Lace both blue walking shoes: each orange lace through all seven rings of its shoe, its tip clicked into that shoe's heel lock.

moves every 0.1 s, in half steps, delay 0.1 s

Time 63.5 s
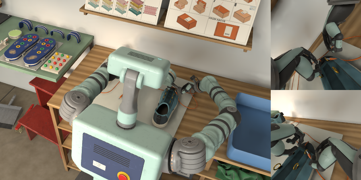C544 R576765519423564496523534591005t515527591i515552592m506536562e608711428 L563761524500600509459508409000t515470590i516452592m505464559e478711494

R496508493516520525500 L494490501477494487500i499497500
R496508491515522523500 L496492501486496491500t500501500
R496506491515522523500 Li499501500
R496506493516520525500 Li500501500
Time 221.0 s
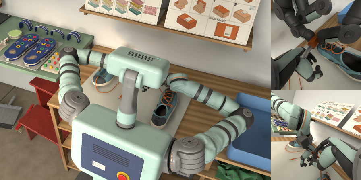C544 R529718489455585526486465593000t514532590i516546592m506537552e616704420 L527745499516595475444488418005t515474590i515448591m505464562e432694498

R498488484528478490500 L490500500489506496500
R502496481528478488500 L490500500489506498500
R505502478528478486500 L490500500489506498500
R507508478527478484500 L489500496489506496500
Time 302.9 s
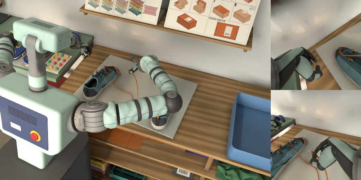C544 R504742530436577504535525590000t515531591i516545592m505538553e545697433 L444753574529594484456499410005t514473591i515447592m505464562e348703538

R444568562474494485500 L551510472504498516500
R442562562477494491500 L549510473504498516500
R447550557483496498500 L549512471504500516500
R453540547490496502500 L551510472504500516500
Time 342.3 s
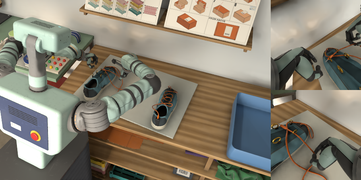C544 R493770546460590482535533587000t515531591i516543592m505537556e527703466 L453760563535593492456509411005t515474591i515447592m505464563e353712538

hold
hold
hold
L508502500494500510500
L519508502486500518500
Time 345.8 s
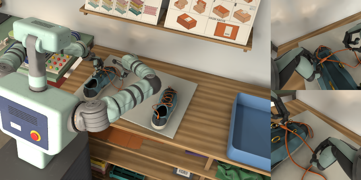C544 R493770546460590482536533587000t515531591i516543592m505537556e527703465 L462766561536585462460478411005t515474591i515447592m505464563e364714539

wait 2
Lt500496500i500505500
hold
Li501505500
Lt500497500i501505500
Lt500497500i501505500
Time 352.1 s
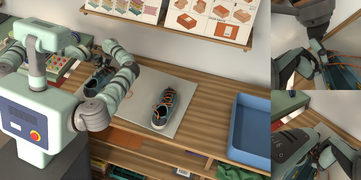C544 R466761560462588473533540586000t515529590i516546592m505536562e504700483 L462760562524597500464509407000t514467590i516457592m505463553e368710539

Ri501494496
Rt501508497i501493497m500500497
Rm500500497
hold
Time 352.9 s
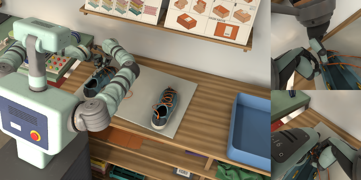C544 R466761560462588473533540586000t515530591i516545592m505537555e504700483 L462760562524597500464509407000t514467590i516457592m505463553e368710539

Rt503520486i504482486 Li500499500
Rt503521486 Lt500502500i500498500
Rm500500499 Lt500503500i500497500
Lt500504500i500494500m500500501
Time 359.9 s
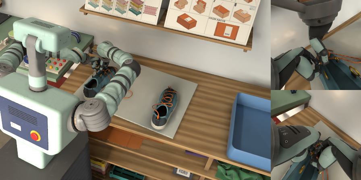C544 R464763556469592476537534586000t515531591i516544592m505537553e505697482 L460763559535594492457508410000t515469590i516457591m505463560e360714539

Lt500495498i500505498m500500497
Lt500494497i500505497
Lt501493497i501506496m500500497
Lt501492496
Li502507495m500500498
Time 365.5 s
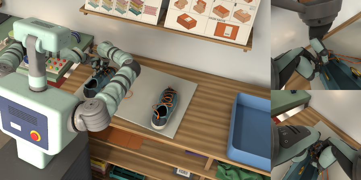C544 R464763556469592476537534586000t515531591i516544592m505537553e504697482 L460763559535594492457508410000t515469590i516457591m505462553e360714539

hold
hold
Lt500493497i502508494m500500499
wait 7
Rt503521485i505481485 Lt501488494i503511491m500500501
Rt502516490i503487490m500500502 Lt502485492i504514489
Rt500505496i501498496m500500504 Li504514488
Rt499497499i499507500m500500506
Rt500495500i499508500 Li504515488
Rt500495500i499508501m500500502
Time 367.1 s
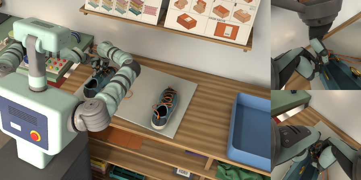C544 R464763556469592476537534586000t515530590i516548591m505537558e504697482 L460763559534594492457508410000t515468590i516457592m505462553e360714539

Ri500503500m500500502
Rt500499500m500499504
Ri500499500
hold
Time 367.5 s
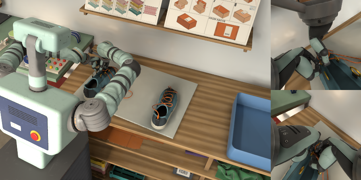C544 R464763556469592476537534586006t515526590i515553591m505536561e505697482 L460763559535594492457508410000t515468590i516457592m505462553e360714539

hold
L498498498
L494498499
R501496496 L492496500
R503496495 L492496502
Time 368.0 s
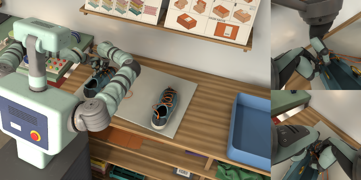C544 R464763556469592476537534586005t515526591i515552592m505536563e505697482 L460764559534594492457508410000t515468590i516457592m505462553e360714538

R505496495 L490496502
R507494496500500502500 L490496502
R511490495 L490496502
R513488495 L490498502
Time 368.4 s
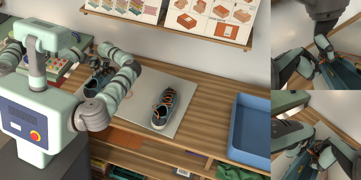C544 R465763556469592477537534586005t515526591i515552592m505536563e506697482 L457763560535594492457509410000t515468590i516457592m505462553e358714538

R515486495 L492498500
R513486495 L496496499
R509490496 L498496498
hold
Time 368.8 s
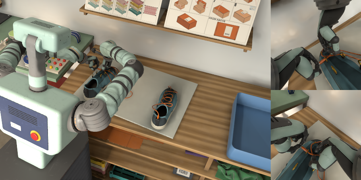C544 R468761555469592477537534586005t515526591i515552592m505536563e508696480 L456763561535594492457508410000t515468590i516457592m505462553e356714538

R502496498 L498498498
hold
L500496498
R499496496
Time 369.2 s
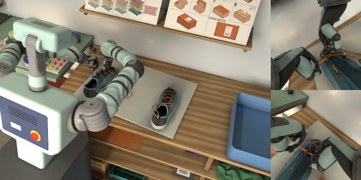C544 R469760555469592477537535586005t515526591i515552592m505536563e508695480 L455764561535594492457508410000t515468590i516457592m505462553e356714538

hold
hold
R484494504499504494500
R470494511497510488500
R465496510497510488500
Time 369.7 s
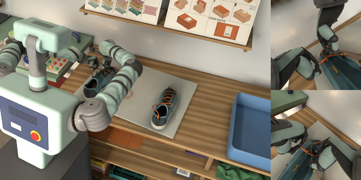C544 R466760556471593476540534585005t515526591i515552592m505536563e506695481 L456763561534594492457508410000t515468590i516457592m505462553e356714538

R469500507498508490500
R478504503
R487510497500502498500
R493512495
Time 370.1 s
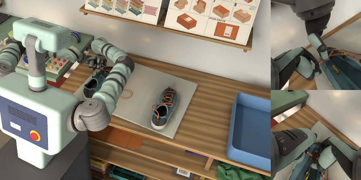C544 R461761558475594476546533582005t515526591i515552592m505536563e498694485 L455764561535594492457508410000t515468590i516457592m505462553e356714538

R495510495
hold
R499498496
hold
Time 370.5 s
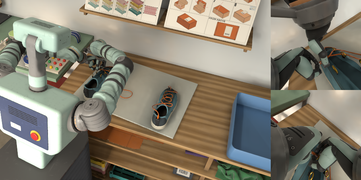C544 R460764558475594476546533582005t515526591i515552592m505536563e496696486 L455764561535594492457508410000t515468590i516457592m505462553e356714538

Rt500504500i501495500
hold
Rt500504500i500495500
Rt500503500i500495500
Rt500503500i500497500
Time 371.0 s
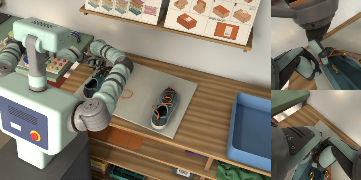C544 R460764558475594476546533582000t515530591i515548592m505536563e496696486 L455764561535594492457508410000t515468590i516457592m505462553e356714538

Rt500501498i500498498m500500499
Rt500502497i501497497m500500498
Rt500502498m500500497
Rt501503499i501496499m500500497
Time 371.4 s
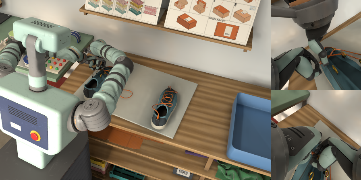C544 R460763558475594476546533582000t515530590i516546591m506536561e496696486 L455764561535594492457508410000t515468590i516457592m505462553e356714538

Rt501504499i501495499m500500497
Rt501505498i501495498m500500497
Ri500494497
Rt500507497m500500498
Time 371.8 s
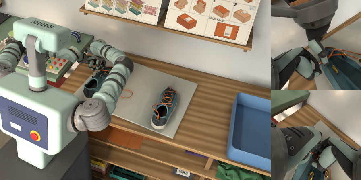C544 R460763558475594476546533582000t515530590i516545592m506536558e496696486 L455764561535594492457508410000t514468590i516457592m505462553e356714538

Ri501493497m500501498 Lt501492496i502508494
Rt501508496i502493496m500501499 Lt501500500i500501500
Ri502492495 Lt500501500i500499500
Rt501509496 Lt500502500i500498500
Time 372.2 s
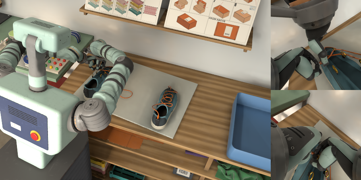C544 R460764558475594476546533582000t515531590i517545592m506537556e496696486 L455764561535594492457508410000t515469591i516457592m505462553e356714538

Rt501509495i500491494 Lt500503500i500497500
Lt500503500i500497500
Rt502510494i500490493 Lt500506500i499492500m500501503
Lt500504500m500501506
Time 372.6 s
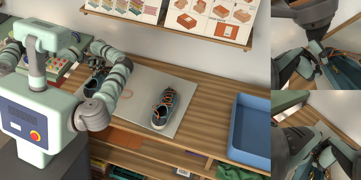C544 R459764558475594476546533582000t515531590i516545592m506537556e496696486 L455764561535594492457508410001t515472591i516454592m505462553e356714538

Lt500501500m500501506
Rt502512493i503488492m500500499 Lm500500505
L498494498m500500504
Rt502513492m500500498 L494488499
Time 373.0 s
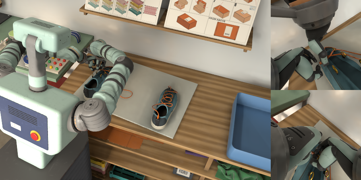C544 R460764558475594476546533582000t515531590i516545592m506537555e496696486 L455763561535594492457508410006t514474591i515448592m505463560e356714538

R499496496t501509495i502491494 L488484501
R495498497t501507497i501493496m500501498 L482484502e488484501
R489498498 L475484506
R482498500 L467484507
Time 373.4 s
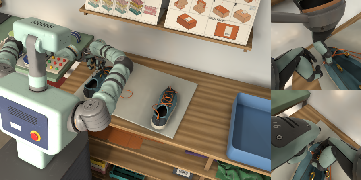C544 R459764558475594476546533582000t515531590i516545592m506538553e496696486 L452761562535594492457509410006t514474590i515447592m505463562e353711538

R478496501t501507496 L461486509
R479496499 L464488506
R483496498 L468490503
R485494497 L472490502
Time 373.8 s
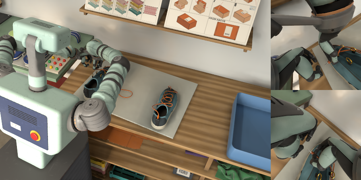C544 R454764559475594476546533582000t515531590i516545592m506538553e493696487 L444759564535593492457509410006t514474590i515447592m505463562e346708537

R485494497 L474490504
R483494498 L472492504
R481486498503500505500 L472488502498500500500
R483472498510500516500 L477478499496500501500
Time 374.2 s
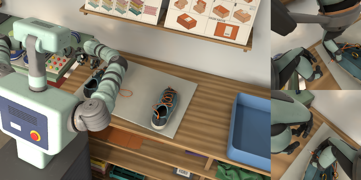C544 R450763559475594476546533582000t515531590i516545592m506538553e490696488 L438757566535593492457508410006t514474590i515447592m505463562e340706535

R485458497515500523500 L481468496492498502500
R485452497519500529500e542484486 L484462493490498500500
R485448497521500530500t501508496i502492495 L490466490490500500500
R483442496521500530500t501509495i502491494 L496474491492500502500
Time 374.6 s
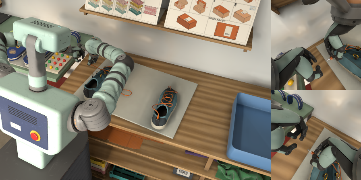C544 R446754560458590488540531586000t515531590i516545592m506538553e497693485 L433751565535593487458503409006t514474590i515447592m505463562e336701534

R481436496519500531500t502510494i502490493 L501484494496500501500
R483426496519500531500t502512493i501488492
R487416495521500530500t502513492i502487491
R490406492521502530500t502515491i503486490
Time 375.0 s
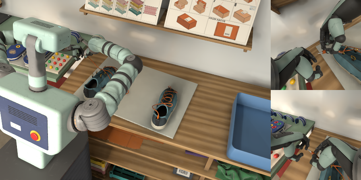C544 R441739560439579501534525591000t515531590i516545592m506538553e506690481 L433749564534593484458500409006t514474590i515447592m505463562e336698534

R494400491521502530500
R500398490521504528500
R509398486519504529500e533482474
R517400484517502529500e536484469
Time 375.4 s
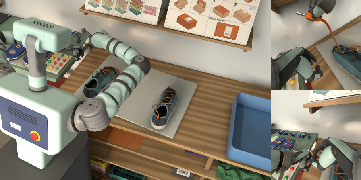C544 R440717559424563515532517593000t515531590i516545592m506538553e515686475 L433749564534593484458500409006t514474590i515447592m505463562e336698534

R522400481516500527500
R530404477516500525500
R536406476515502523500
R541408470513502522500
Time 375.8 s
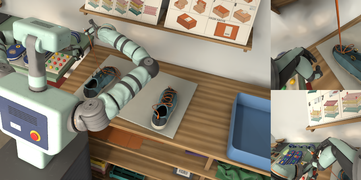C544 R446695555413545523531511595000t515531590i516545592m506538553e523682468 L433749564534593484458500409006t514474590i515447592m505463562e336698534

R545412465510504518500
R551418462511506514500
R554422457511506512500
R557424454510504510500
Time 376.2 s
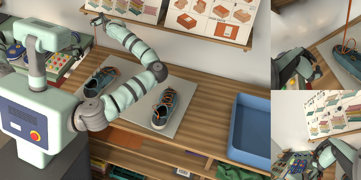C544 R456676548410531530533506594000t515531590i516545592m506538553e531679457 L433749564534593484458500409006t514474590i515447592m505463562e336698534

R561428453512504508500
R563432451514502507500
R563432451514502509500
R563434451514502509500
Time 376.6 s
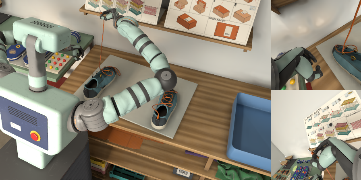C544 R470660538409523535536500593000t515531590i516545592m506538553e538677444 L433749564534593484458500409006t514474590i515447592m505463562e336698534

R557440454512502508500
R549446460510502506500
R538458469505502505500
R524472478502502502500e503494479
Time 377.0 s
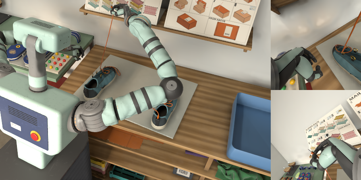C544 R482648529409515538538494592000t515531590i516545592m506538553e542677433 L433749564534593484458500409006t514474590i515447592m505463562e336698534

R512484489
R503490495
R499494496
hold
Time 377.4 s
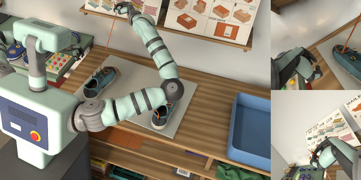C544 R485645527409514539539493592000t515531590i516545592m506538553e543676429 L433749564534593484458500409006t514474590i515447592m505463562e336698534

hold
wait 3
R496498499 L498496498
hold
hold
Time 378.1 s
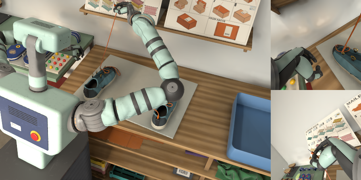C544 R485645527409514539538493592000t515531590i516545592m506538553e543676429 L433749564534593484458500409006t514474590i515447592m505463562e336698534

hold
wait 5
R511508487502502500500
R527522475
R543538464497504497500
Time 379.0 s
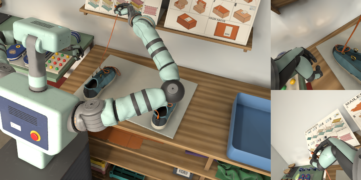C544 R486647526409514540539493592000t515531590i516545592m506538553e543676428 L433749564534593484458500409006t514474590i515447592m505463562e336698534

R552552456495506495500
R557560450494508491500
R558564450491508486500
R555568453488508484500
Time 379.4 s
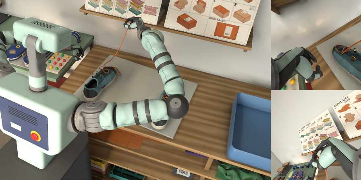C544 R498659516413521544544494590000t515531590i516545592m506538553e545680413 L433749564534593484458500409006t514474590i515447592m505463562e336698534

R552572456486506483500
R544574459483504477500
R535578463480500474500
R523578472475498473500
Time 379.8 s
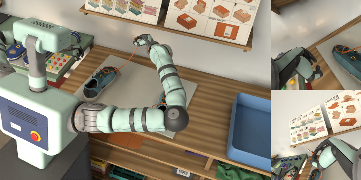C544 R509677507419538545547498588000t515531590i516545592m506538553e543679396 L433748564534593484458500409006t514474590i515447592m505463562e336698534

R512576479475496471500
R503576485475496471500
R494578493475498473500
R486586501476498475500
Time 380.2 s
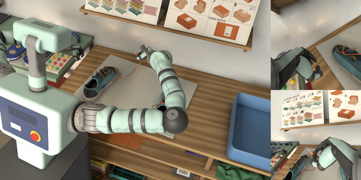C544 R512696503429562533545505589000t515531590i516545592m506538553e542678394 L433749564534593484458500409006t514474590i515447592m505463562e336698534

R481590508476500477500
R474592520477500481500e520540563
R468590530480498486500e517542576
R462584541481496490500e513550587
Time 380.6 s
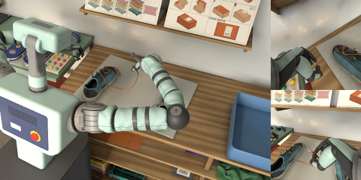C544 R508717506439577521546513588000t515531590i516545592m506538553e546684403 L433748564534593484458500409006t514474590i515447592m505463562e336698534

R458578550482494494500
R455576555482492494500
R453574556480490492500 L502498498
R453572558478490493500 L514502491497500503500
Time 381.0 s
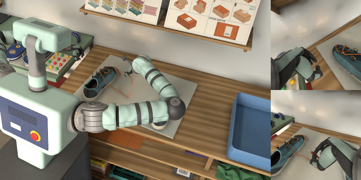C544 R499735517442581506542524588000t515531590i516545592m506538553e547696424 L433749564534593484458500409006t514474590i515447592m505463562e336698534

R453572558476490493500 L531508485495500505500
R452568558475488491500 L545514480493500506500
R450560558475488491500 L552516476490500508500
R451546554480492494500 L554514476490500508500e568504520
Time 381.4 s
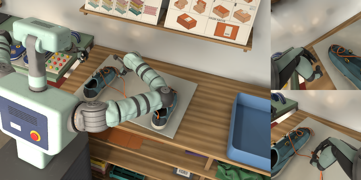C544 R489752530447584484536538585000t515531590i516545592m506538553e540704447 L441752561530593480458494409006t514474590i515447592m505463562e342700536

R457534547485494495500 L554514476492500508500
R467522536489494496500 L554514474492500508500
R473514527493496497500 L550514476492500508500
R478512519493498497500 L539510481493500506500
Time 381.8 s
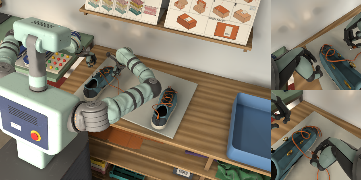C544 R480760540451583472533547582000t515531590i516545592m506538553e528708464 L453756556524593473459484410006t514474590i515447592m505463562e356701540

R479508517495498497500 L524506486497500503500
R479502515 L511500493
R481500508500500500500 L503498497500500500500
R488498503
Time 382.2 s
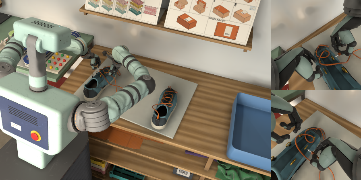C544 R476762544453582468532550580000t515531590i516545592m506538553e521709470 L458757554522593470459481411006t514474590i515447592m505463562e364702540

hold
hold
hold
hold
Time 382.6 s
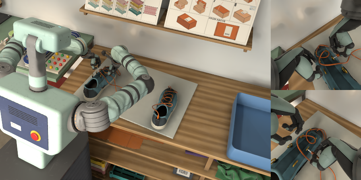C544 R475762544453582468532550580000t515531590i516545592m506538553e520709471 L458757554522593470459481411006t514474590i515447592m505463562e364702540

hold
L499496496
hold
L500496498
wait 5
L502498498
R498496500498496498500 L509498494500500502500
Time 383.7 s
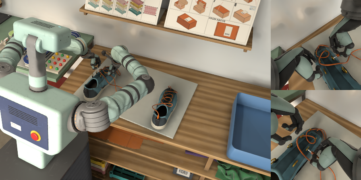C544 R475762544453582468532550580000t515531590i516545592m506538553e520709471 L458757554522593470459481411006t514474590i515447592m505463562e364702540

R497496503496494499500 L516498490503500503500
R493496504494496501500 L518500490503500505500
R489496505494498501500 L520500489503500505500
R488496503494500501500 L520500489503500505500
